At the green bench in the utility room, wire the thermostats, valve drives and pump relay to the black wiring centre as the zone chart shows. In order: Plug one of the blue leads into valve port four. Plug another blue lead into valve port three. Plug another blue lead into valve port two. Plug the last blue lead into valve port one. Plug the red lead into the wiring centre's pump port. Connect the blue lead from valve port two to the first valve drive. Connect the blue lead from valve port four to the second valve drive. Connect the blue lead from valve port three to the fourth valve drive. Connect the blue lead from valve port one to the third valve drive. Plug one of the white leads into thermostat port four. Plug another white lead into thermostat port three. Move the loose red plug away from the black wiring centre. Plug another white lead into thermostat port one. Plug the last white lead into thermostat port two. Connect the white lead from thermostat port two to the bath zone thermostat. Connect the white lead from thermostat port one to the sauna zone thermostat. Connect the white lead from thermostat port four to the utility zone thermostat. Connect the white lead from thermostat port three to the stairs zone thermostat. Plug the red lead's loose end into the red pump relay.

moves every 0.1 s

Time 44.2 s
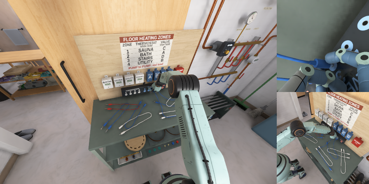C542 R540656434488590543475456586025t500528600i517503633m484504634e546560330

Rt500500502i507511506m490512506
Rt500500502i504505504m488511505
Ri503501504m488508505
Rt500500498i501498503m490505504
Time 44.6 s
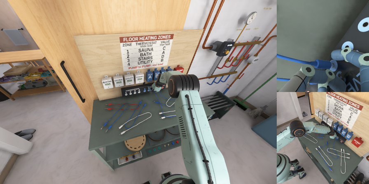C542 R540656434488590543475456586038t500528602i524512641m477512640e546559330

Ri500496503m492503504
Ri500495503m493501504
Ri500499501m496499504
Ri500501499
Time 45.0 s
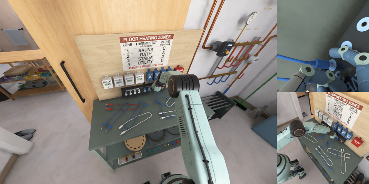C542 R540655434488590543475455586037t500528600i525508644m477510642e546559330

Rt500500501m496500503
Ri500502499m494502504
R503501497498499500500t500500502m493504503
R504499493497500500500t500500502m491506502
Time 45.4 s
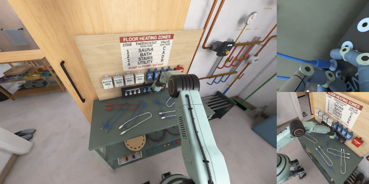C542 R540655433488590542474457586038t500528601i524510642m476512644e546559330

R505498490496500500500m491505500
R505497488496500499500m492501498
R505496489496501499500m493497497
R504496490496501499500m497493496
